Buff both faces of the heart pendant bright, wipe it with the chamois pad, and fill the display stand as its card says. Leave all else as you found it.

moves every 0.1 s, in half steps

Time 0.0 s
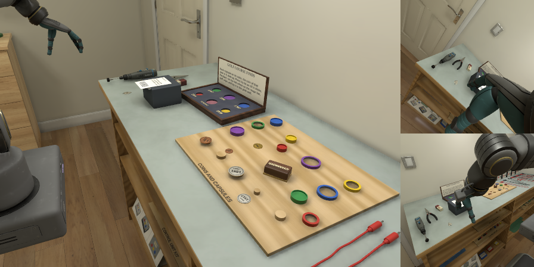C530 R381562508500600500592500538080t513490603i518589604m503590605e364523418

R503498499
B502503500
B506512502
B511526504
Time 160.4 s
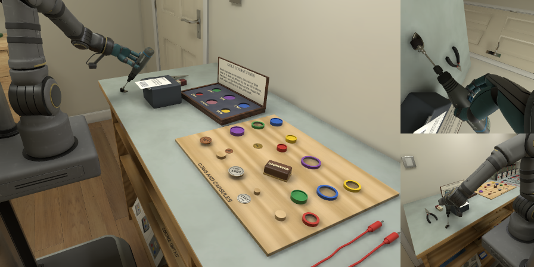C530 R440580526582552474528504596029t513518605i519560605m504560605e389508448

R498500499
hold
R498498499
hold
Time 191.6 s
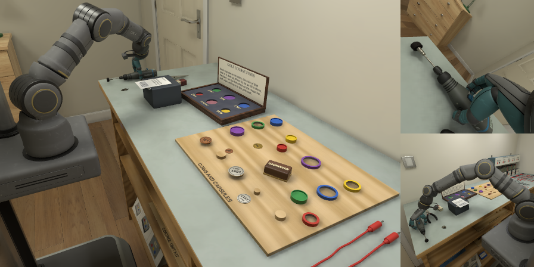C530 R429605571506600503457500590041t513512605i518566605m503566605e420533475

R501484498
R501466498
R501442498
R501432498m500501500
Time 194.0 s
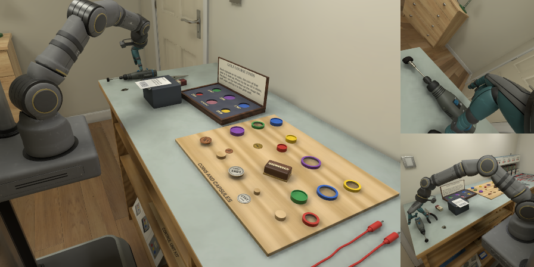C530 R429594571506600503460500592059t512490603i513587605m505537562e417529474

R510484503495550504500
R510486503497550505500
R512490504497552505500
R512492502495552504500
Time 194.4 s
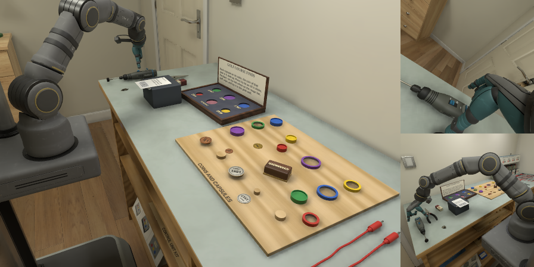C530 R431592572503600498489502599059t512490603i513587605m505537562e412526474

R512492502495552504500
R514492503495552504500
R514494503496552503500
R515496506495552504500
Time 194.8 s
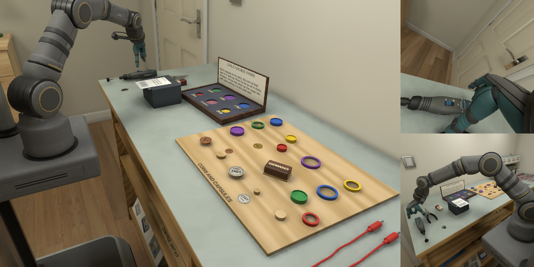C530 R433591572500600495518505598059t512490603i513587605m505537562e407525476

R513498505495552504500
R516498504495552504500
R514498503496552503500
R514500503496552503500
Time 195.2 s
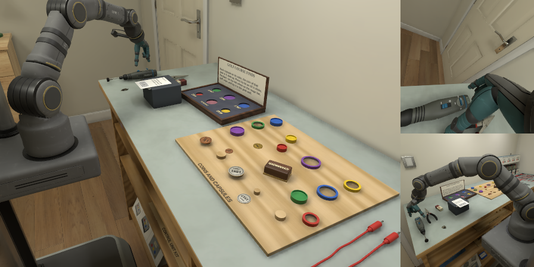C530 R435591573496600493544508589059t512490603i513587605m505537562e402527479

R512502504496552503500
R512502504495552504500
R512504502495552504500
R511504501495552504500
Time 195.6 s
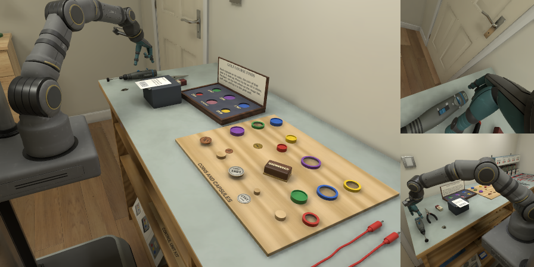C530 R436591574491599492568511573059t512490603i513587605m505537562e398530483

R509504500495552504500
R506504501495552504500
R504506500498548504500
R503504499499536502500
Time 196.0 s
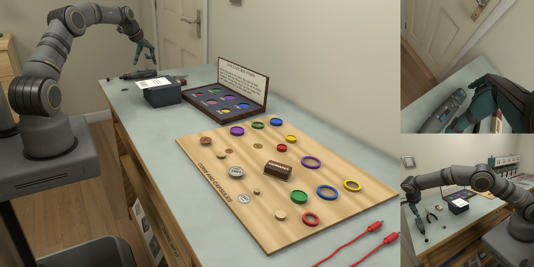C530 R437592574487599493583515553059t512490603i513587605m505537562e397536488

hold
hold
hold
hold
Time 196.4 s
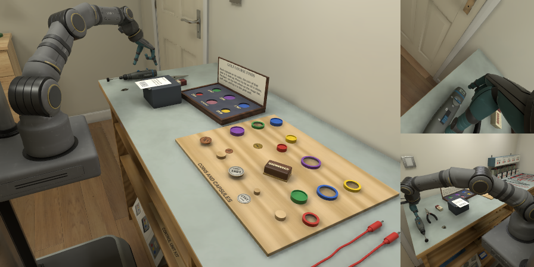C530 R437592574486599494589515543059t512490603i513587605m505537562e396538489

hold
hold
hold
hold
